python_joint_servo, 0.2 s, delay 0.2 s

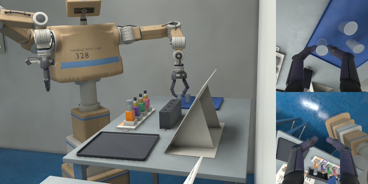R joints 140 54 -123 139 -75 25 14, 269 -324 1072, 0 0 -100, -92 40 0, 23, tips 0 -20 146, 0 20 146. L joints 104 67 -121 109 -71 -1 20, 321 438 913, 0 0 -100, 34 94 0, 26, tips 0 21 146, 0 -21 146. Torso joints 556. Base. Camera 1752 -806 1357, -81 54 -21, 56 83 -5
right.servo_j([2.447, 0.942, -2.139, 2.428, -1.316, 0.434, 0.243])
right.gripper.move(0.023)
right.move_thumb(0.000, -0.020, 0.146)
right.move_index(0.000, 0.020, 0.146)
left.servo_j([1.816, 1.166, -2.115, 1.899, -1.231, -0.018, 0.354])
left.gripper.move(0.026)
left.move_thumb(0.000, 0.021, 0.146)
left.move_index(0.000, -0.021, 0.146)
torso.move(0.556)
base.move(0.000, 0.000, 0.000)

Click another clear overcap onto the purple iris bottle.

right.servo_j([2.448, 0.942, -2.139, 2.428, -1.316, 0.434, 0.243])
left.servo_j([1.940, 0.861, -2.060, 2.027, -1.279, 0.111, 0.774])
left.gripper.move(0.011)
left.move_thumb(0.000, 0.010, 0.142)
left.move_index(0.000, -0.002, 0.139)
